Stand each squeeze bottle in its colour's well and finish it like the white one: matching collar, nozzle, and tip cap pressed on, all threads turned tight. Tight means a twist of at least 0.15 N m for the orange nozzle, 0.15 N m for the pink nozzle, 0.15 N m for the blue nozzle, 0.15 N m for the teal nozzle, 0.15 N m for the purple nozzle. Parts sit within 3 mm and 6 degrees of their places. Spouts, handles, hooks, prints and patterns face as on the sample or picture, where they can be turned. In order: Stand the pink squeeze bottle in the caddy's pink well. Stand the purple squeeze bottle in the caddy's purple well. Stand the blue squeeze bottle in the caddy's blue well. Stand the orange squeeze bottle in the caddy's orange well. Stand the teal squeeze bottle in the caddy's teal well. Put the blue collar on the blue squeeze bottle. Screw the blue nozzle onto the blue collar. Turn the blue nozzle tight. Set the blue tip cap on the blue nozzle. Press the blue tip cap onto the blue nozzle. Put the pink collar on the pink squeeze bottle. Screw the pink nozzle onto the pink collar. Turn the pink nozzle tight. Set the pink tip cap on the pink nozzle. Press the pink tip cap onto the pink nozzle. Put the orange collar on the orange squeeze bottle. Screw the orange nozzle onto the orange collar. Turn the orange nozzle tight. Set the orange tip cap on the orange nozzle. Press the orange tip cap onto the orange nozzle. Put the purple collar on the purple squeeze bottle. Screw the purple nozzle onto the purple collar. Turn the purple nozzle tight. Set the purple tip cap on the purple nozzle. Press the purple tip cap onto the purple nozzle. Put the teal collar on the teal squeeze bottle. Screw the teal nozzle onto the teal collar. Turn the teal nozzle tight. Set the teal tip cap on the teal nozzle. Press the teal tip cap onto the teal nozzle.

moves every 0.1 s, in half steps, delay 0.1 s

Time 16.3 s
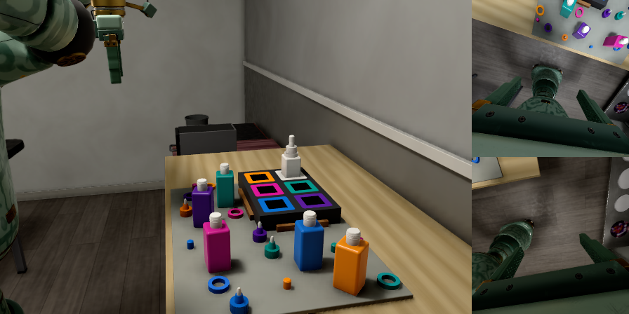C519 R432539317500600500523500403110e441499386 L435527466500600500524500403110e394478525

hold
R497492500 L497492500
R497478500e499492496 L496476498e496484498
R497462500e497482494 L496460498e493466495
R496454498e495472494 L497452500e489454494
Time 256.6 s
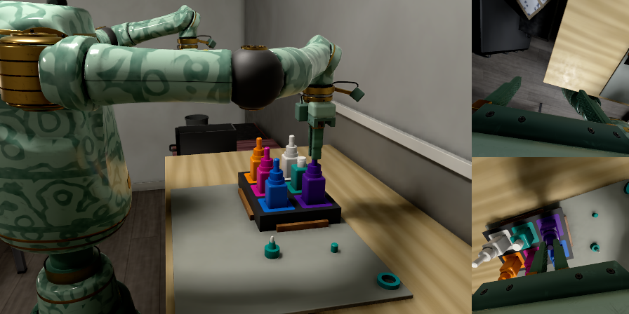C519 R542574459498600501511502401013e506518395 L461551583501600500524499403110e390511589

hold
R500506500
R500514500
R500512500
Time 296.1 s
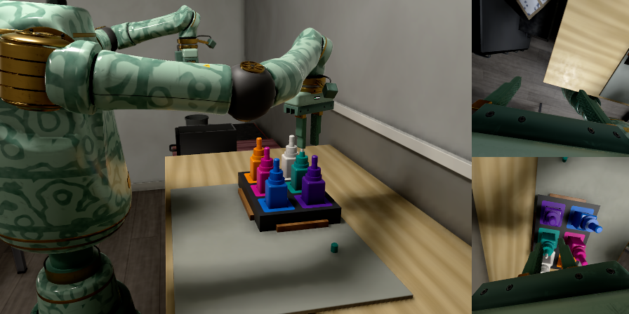C519 R541570466499600501417500445030e505525404 L461551583501600499524499403110e390510589

R511520399499474501500
R509546411499476501500
R509564420499476501500
R509572425499476501500e479558449
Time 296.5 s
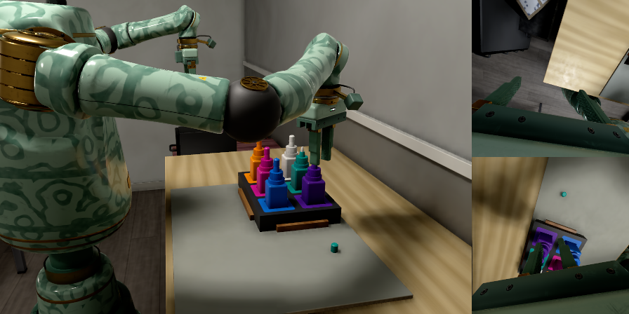C519 R543574445499600501428500430030e504530385 L461551583501600499524499403110e390510589

R508576428499476501500
R508576431500476500500
R508570437500476500500
R506562444500476500500
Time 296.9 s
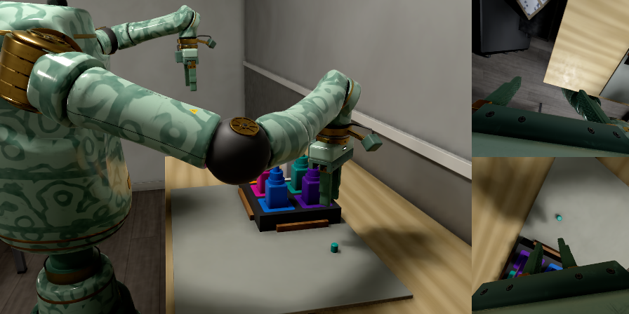C519 R546590430498600501442500418030e499541375 L461551583501600499524499403110e390511589

R504548459500478500500
R503536476499482499500
R499524490499488499500
hold
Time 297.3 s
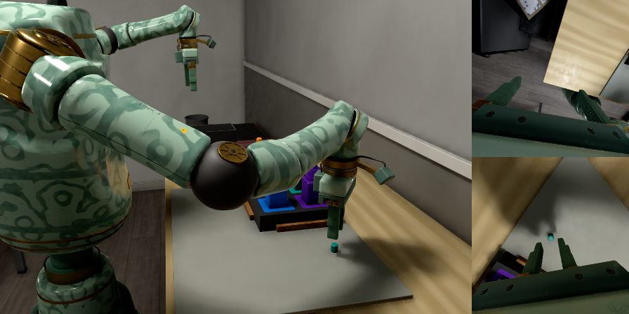C519 R547602421499600501456500410030e495547370 L461551583501600500524499403110e390511589

hold
R500498500500500500500
hold
hold
hold
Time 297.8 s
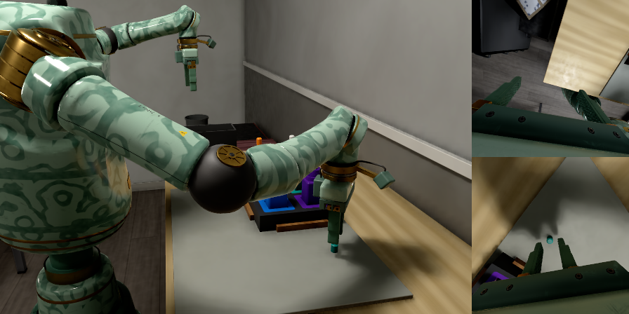C519 R547603421499600500458500409030e495548370 L461551583501600500524499403110e391511589

R499516501
R499530501501500501500
R499530501
R500522500
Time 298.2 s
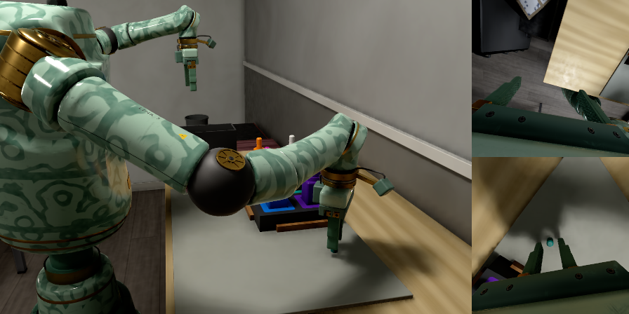C519 R546607421498600501458500409030e494549371 L461551583501600500524499403110e391511589

R500512500
R500504500
hold
hold
R499498499500500500470
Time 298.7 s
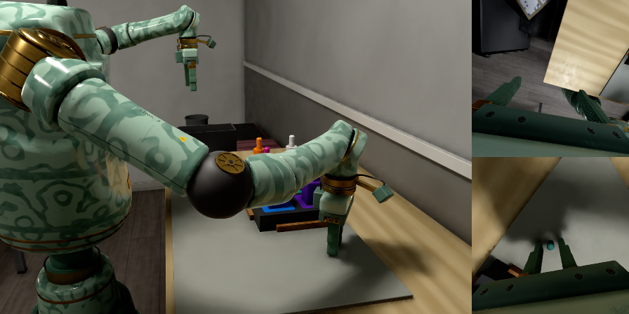C519 R547610421498600501458500409030e494551372 L461551583501600500524499403110e390511589

hold
hold
R500500500
R500496500
R498476504500496500500
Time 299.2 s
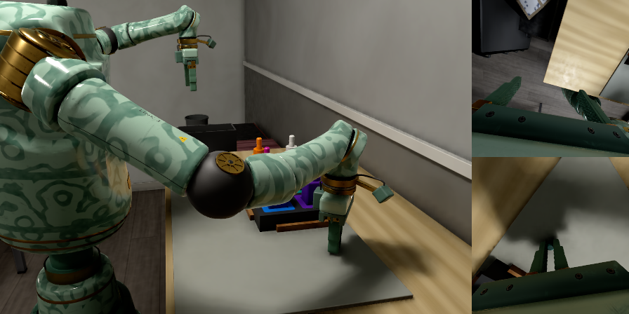C519 R546610421498600501458500409013e494551372 L461551583501600500524499403110e390511589

R498452513500490500500
R495436534500484500500
R493426555500478500500
R491422562500474500500
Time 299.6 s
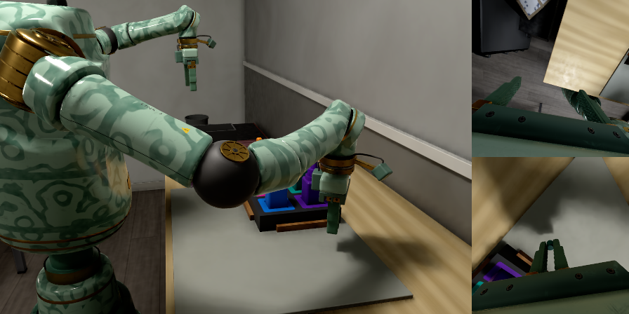C519 R546599426498600501467500406013e496547372 L461551582501600500524499403110e391511589

R491422565500474500500
R492422563500474500500
R491422565500474500500
R491426565500474500500
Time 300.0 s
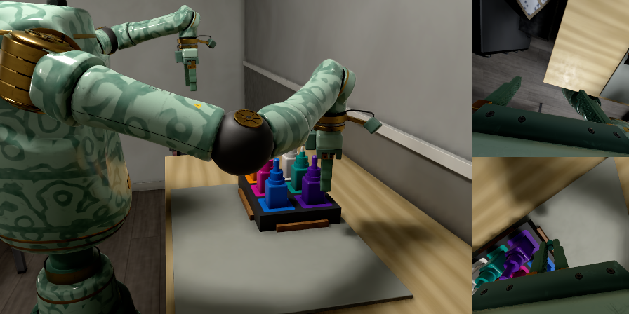C519 R544582440499600501486501401013e502539381 L461551583501600500524499403110e390511589

R490430567500474500500e515462559
R490448579500474500500e509472573
R488468591500474500500e504480585
R487484597499474499500
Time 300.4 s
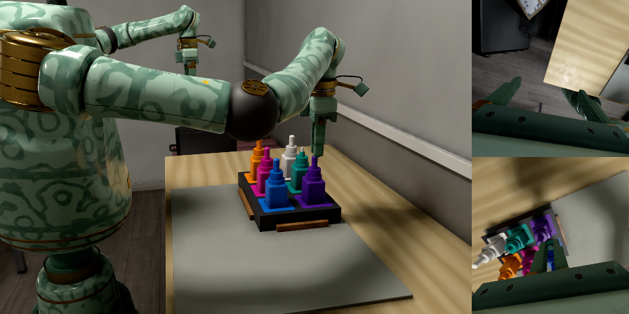C519 R542569456498600500506501400013e505530394 L461551582501600500524499403110e390511589

R486492596499474499500
R488494586501474499500
R490498570501474499500
R495506542501478499500
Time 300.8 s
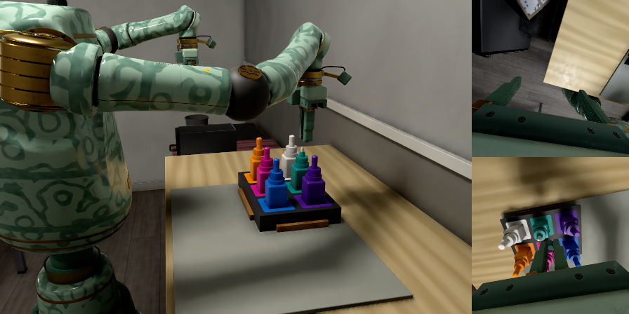C519 R539568475498600500525500403013e503527413 L461551583501600500524499403110e391511589

R497514521501484499500
R500512506
R500504500500498500500
hold
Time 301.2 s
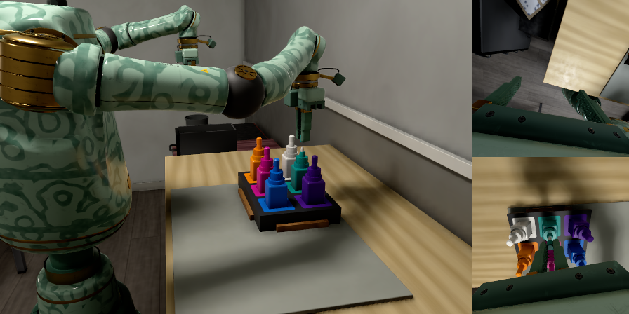C519 R539570480499600500534501406013e501527420 L461551583501600500524499403110e391511589

hold
R497508500
R497516500501500501500
R499516501
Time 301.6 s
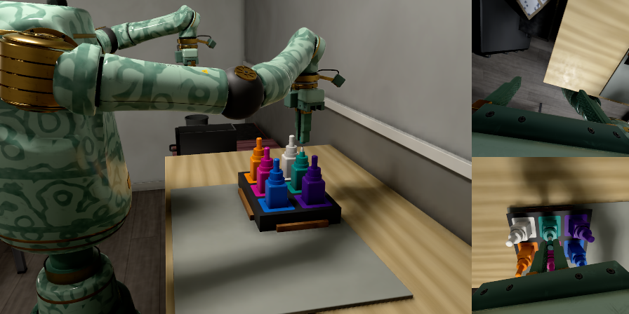C519 R539571480499600500535501406013e501528420 L461551583501600499524499403110e390511589

R500514500
R500516500
R499518499
R499512499
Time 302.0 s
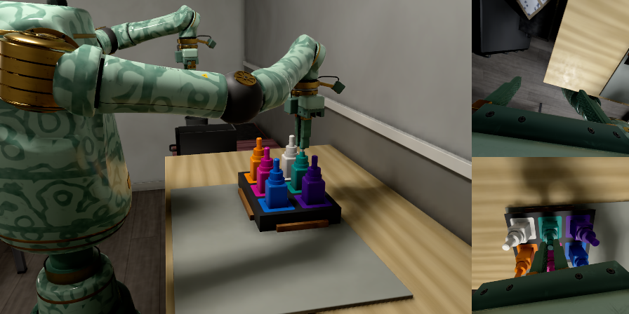C519 R539575480498600501535501406013e501530420 L461551583501600499524499403110e390511589

hold
R500500500
hold
R500500500500500500510
R499500499500500500507
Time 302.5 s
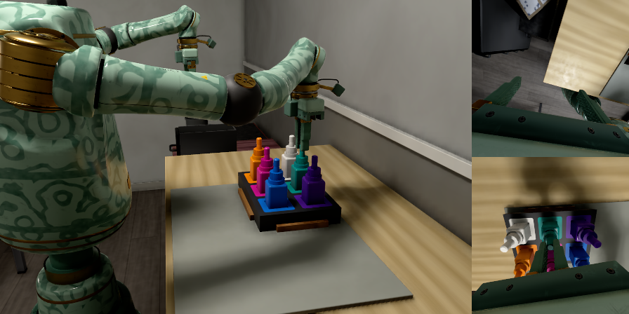C519 R539576480498600501535501406013e500531420 L461551583501600500524499403110e390511589

hold
hold
R500496500
R499484501
R497472500
